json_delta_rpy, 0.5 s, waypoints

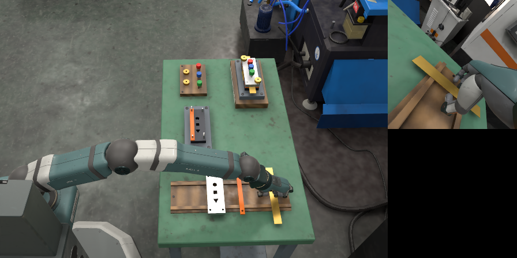R 106 -771 6, 0 0 -100, 4 -100 0, 21, tips 16 22 106, 17 72 107, 6 44 74. Base. Camera -495 -505 1171, 60 0 -80, 2 -100 1

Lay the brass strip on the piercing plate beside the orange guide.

{"arm": {"position": {"x": 0.1, "y": -0.1, "z": -1.2}, "rotation": {"roll": -0.1, "pitch": 0.2, "yaw": -0.1}, "grip": 0.14, "thumb": {"thumb_x": 1.0, "thumb_y": 5.0, "thumb_z": 0.0}, "index": {"index_x": 1.1, "index_y": -6.1, "index_z": 0.0}, "middle": {"middle_x": 0.0, "middle_y": 0.0, "middle_z": 0.1}}}
